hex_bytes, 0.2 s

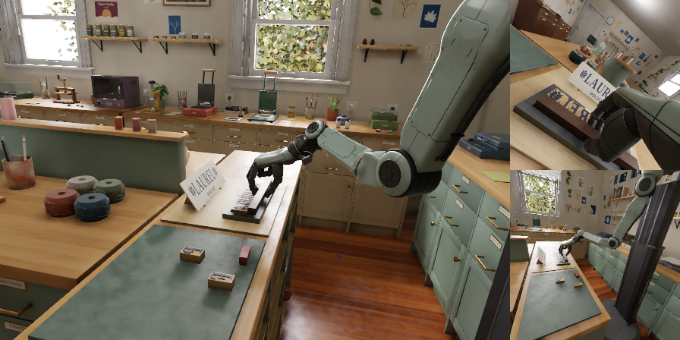R 37 391 992, -20 98 8, -95 -21 24, 21, tips 20 34 148, 31 74 150, 9 74 150, -13 51 68. Base. Camera 1305, 1 31 95, 100 -4 0

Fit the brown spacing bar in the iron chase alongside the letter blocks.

81D7FD8287F17AF7EEF2B800800800800800800800800800800800800800800800
